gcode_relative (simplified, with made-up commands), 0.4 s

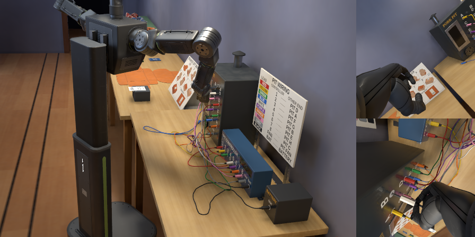R 399 -302 297, 85 53 4, 2 4 -100, 0, tips 13 37 89, 16 44 91, 5 37 53, -8 36 47, -18 35 42. L 399 300 354, 29 -17 -94, -81 47 -34, 13, tips 14 -22 90, 14 -58 92, 5 -37 62, -8 -34 55, -18 -33 50. Base. Camera -1005 -1518 994, 64 65 -42, 73 -68 5

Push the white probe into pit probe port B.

T1 G91 G1 X3.4 Y-1.2 Z-3.4 A-13.0 B7.2 C-0.4 S0.0
T2 G91 G1 X-0.9 Y0.7 Z0.1 A0.0 B0.0 C0.0 S13.4
